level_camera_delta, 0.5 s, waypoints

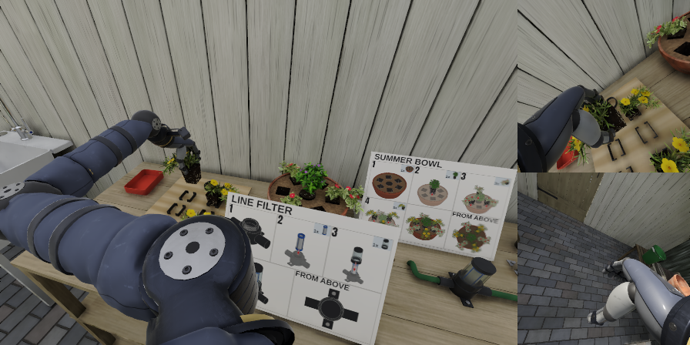R 406 282 -614, 2 100 5, 82 1 -57, 86, tips 15 -4 124, 21 97 126, 4 97 125, -13 98 122, -28 98 106. L -239 425 643, 6 100 -2, -33 0 -94, 50, tips 15 -17 124, 21 -82 125, 4 -82 125, -13 -78 121, -27 -79 109. Base. Head 70 35. Camera 650, 0 57 82, 100 0 0

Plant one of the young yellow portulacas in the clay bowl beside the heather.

R500500500t500500500i500500500m500500500r500500500l500500500 L686494506499500495485t502487499i500510500m500503500r501502500l500500500 B500500500
